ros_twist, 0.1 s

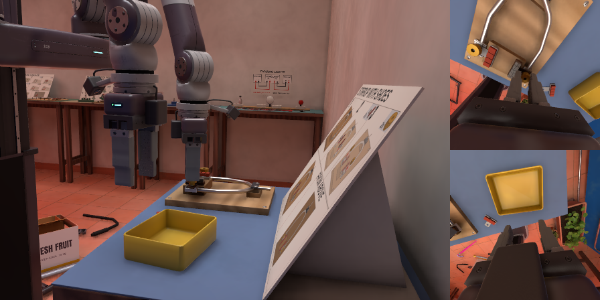R 451 -246 120, 1 0 -100, 0 -100 0, 56. L 446 -15 66, 0 0 -100, 47 -89 0, 18. Base. Camera 764 -759 267, -31 93 -18, 95 32 3

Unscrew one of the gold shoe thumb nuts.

right_twist: {linear: {x: 0.000, y: 0.000, z: 0.000}, angular: {x: 0.00, y: 0.00, z: 0.00}}
right_gripper: {position: 0.056}
left_twist: {linear: {x: 0.000, y: 0.000, z: 0.000}, angular: {x: 0.00, y: 0.00, z: 2.12}}
left_gripper: {position: 0.000}
cmd_vel: {linear: {x: 0.000, y: 0.000}, angular: {z: 0.00}}
